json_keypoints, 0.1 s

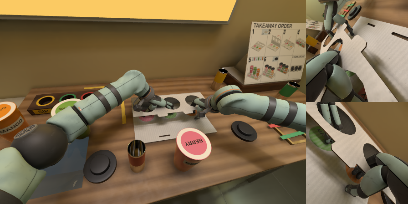R 490 -339 14, 0 0 -100, 100 -9 0, 24, tips 13 21 105, 18 58 106, 4 58 105. L 537 -184 4, 0 -1 -100, 9 100 -1, 81, tips 13 25 95, 18 -103 96, 4 -103 97. Base. Head -17 31. Camera 199 -28 432, 68 -25 -69, -29 -96 7
{"right": {"points": [490.6, -339.8, 134.3, 468.6, -337.2, 14.4, 512.2, -341.3, 14.3], "thumb": [12.7, 21.4, 104.5], "index": [17.7, 57.8, 105.5], "middle": [3.7, 57.8, 105.0]}, "left": {"points": [537.0, -182.5, 124.0, 541.0, -133.8, 3.4, 532.3, -234.0, 4.6], "thumb": [12.7, 24.6, 95.2], "index": [17.9, -102.6, 96.0], "middle": [3.7, -103.1, 96.7]}, "base": [0.0, 0.0, 0.000], "head": [-0.301, 0.539]}

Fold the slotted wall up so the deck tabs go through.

{"right": {"points": [491.1, -340.5, 129.4, 468.0, -338.0, 9.5, 513.6, -342.3, 9.4], "thumb": [11.0, 19.9, 104.4], "index": [17.8, 57.7, 105.7], "middle": [3.7, 57.8, 104.2]}, "left": {"points": [538.4, -182.6, 116.5, 542.7, -133.8, -4.1, 533.1, -233.9, -3.0], "thumb": [12.6, 23.9, 95.9], "index": [17.9, -102.4, 96.1], "middle": [3.7, -102.8, 97.1]}, "base": [-0.1, 0.0, 0.000]}
